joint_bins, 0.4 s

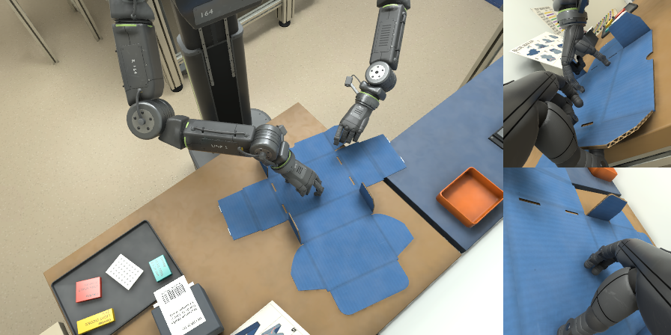R joints 41 21 -60 87 35 -56 16, 539 -10 14, 1 1 -100, 78 62 1, 72, tips 12 -4 104, 20 81 105, 5 80 104, -8 33 55, -18 33 50. L joints 39 57 -72 97 122 -21 -72, 474 151 27, 18 -35 -92, -41 82 -40, 30, tips 13 -10 91, 13 -68 91, 5 -37 62, -8 -34 56, -18 -33 50. Torso joints 802. Base. Camera 893 -281 938, -45 17 -88, 45 89 -6

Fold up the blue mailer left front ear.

128 128 128 128 128 128 128 221 129 130 128 128 128 128 128 128 128 128 128 128 128 128 128 160 120 99 138 107 128 159 91 128 128 128 128 128 128 128 128 128 128 128 128 128 128 128 127 128 128 128
